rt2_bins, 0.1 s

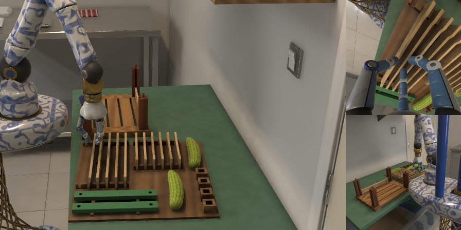R 330 -174 107, -1 1 -100, 100 -7 -1, 25, tips 0 -21 147, 18 10 147, -18 10 146. Base. Camera 345 -1760 956, 15 89 -43, 99 -15 2

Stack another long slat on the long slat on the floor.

0 126 123 127 128 128 128 209 128 128 128 128 128 128 128 128 128 128 128 128
